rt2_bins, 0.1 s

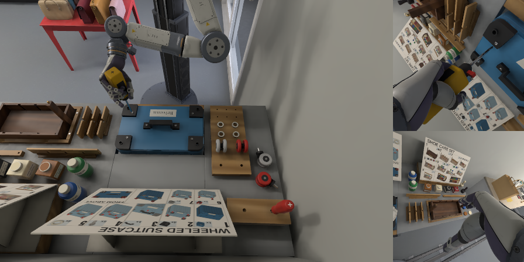R 446 68 466, 0 0 -100, 100 0 0, 96, tips 15 -12 123, 21 106 124, 4 106 125, -13 107 122, -28 104 102. L 433 311 179, 25 88 -39, -82 41 39, 11, tips 16 -32 122, 25 -77 126, 5 -39 102, -9 -30 90, -20 -35 101. Base. Camera 618 762 723, -38 -30 -87, -63 78 1

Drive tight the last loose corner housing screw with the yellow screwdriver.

0 128 128 128 128 128 128 0 128 128 128 128 128 128 128 128 128 128 128 128 128 128 128 142 139 131 128 128 126 254 128 128 128 128 128 128 128 128 128 128 128 128 128 128 128 128 128 128
